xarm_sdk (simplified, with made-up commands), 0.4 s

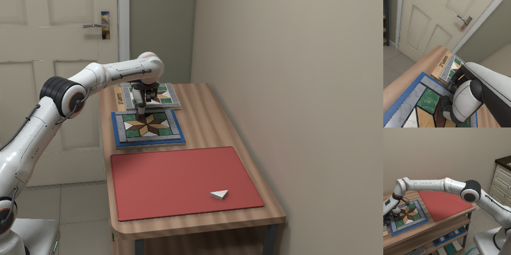R 377 726 23, 0 0 -100, -21 98 0, 8, tips 24 46 154, 25 86 157, 9 64 89, -15 61 79, -31 59 72. Base. Camera 520 -858 891, 4 86 -50, 100 -1 6
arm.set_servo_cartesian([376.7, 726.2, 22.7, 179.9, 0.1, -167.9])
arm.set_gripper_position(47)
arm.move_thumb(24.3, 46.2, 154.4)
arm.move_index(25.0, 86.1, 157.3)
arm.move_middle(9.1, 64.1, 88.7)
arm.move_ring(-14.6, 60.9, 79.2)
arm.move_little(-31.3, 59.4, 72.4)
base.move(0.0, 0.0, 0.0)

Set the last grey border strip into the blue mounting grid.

arm.set_servo_cartesian([376.4, 726.5, 23.3, 179.9, 0.1, -167.9])
arm.set_gripper_position(66)
arm.move_thumb(24.3, 43.5, 154.4)
arm.move_index(25.0, 88.5, 157.4)
arm.move_middle(9.2, 64.1, 88.6)
arm.move_ring(-15.0, 61.4, 78.8)
arm.move_little(-30.6, 59.3, 72.5)
